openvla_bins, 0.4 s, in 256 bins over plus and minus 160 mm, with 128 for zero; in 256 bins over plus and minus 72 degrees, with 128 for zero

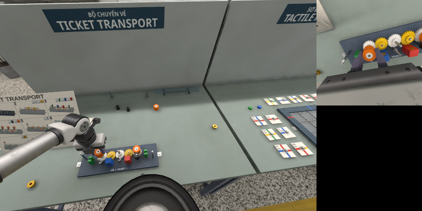R -283 219 588, 0 70 72, 99 -9 8, 34. Base. Camera 1470, 0 -69 -72

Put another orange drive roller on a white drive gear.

128 133 134 128 128 128 0 128 128 128
